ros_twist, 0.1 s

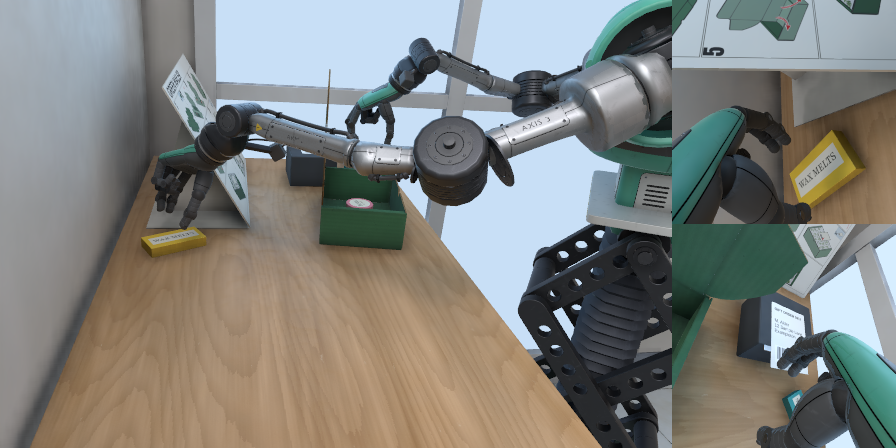R 550 -119 121, -1 -12 -99, 98 17 -4, 63, tips 15 8 125, 24 86 126, 7 85 125, -10 41 66, -21 39 60. L 707 376 64, 19 37 -91, -90 44 0, 63, tips 15 -7 124, 24 -86 125, 6 -85 125, -10 -40 66, -21 -39 60. Base. Camera 105 1055 454, 37 -84 -41, -90 -43 8

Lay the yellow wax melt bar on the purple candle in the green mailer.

right_twist: {linear: {x: 0.067, y: -0.135, z: -0.029}, angular: {x: -0.11, y: 0.01, z: -0.69}}
right_gripper: {position: 0.063}
right_thumb: {thumb_x: 0.000, thumb_y: 0.000, thumb_z: 0.000}
right_index: {index_x: 0.000, index_y: 0.000, index_z: 0.000}
right_middle: {middle_x: 0.000, middle_y: 0.000, middle_z: 0.000}
right_ring: {ring_x: 0.000, ring_y: 0.000, ring_z: 0.000}
right_little: {little_x: 0.000, little_y: 0.000, little_z: 0.000}
left_twist: {linear: {x: 0.000, y: 0.000, z: 0.000}, angular: {x: 0.00, y: 0.00, z: 0.00}}
left_gripper: {position: 0.063}
left_thumb: {thumb_x: 0.000, thumb_y: 0.000, thumb_z: 0.000}
left_index: {index_x: 0.000, index_y: 0.000, index_z: 0.000}
left_middle: {middle_x: 0.000, middle_y: 0.000, middle_z: 0.000}
left_ring: {ring_x: 0.000, ring_y: 0.000, ring_z: 0.000}
left_little: {little_x: 0.000, little_y: 0.000, little_z: 0.000}
cmd_vel: {linear: {x: 0.000, y: 0.000}, angular: {z: 0.00}}
